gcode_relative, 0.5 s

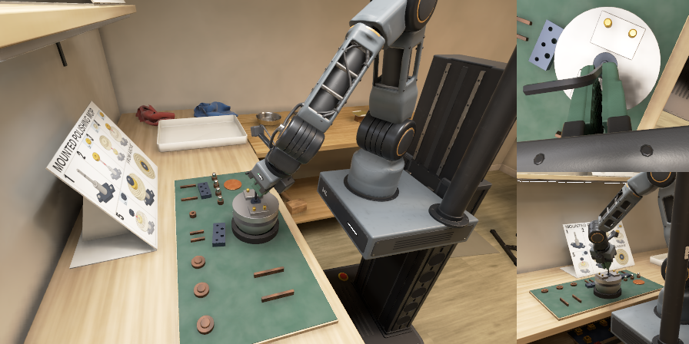R 418 59 153, 27 -46 -85, -85 -52 1, 5. Base. Camera 552 580 526, -20 -83 -52, -97 22 2

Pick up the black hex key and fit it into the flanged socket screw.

G91 G1 X0.0 Y0.1 Z-3.2 A0.0 B0.0 C0.0 S0.4
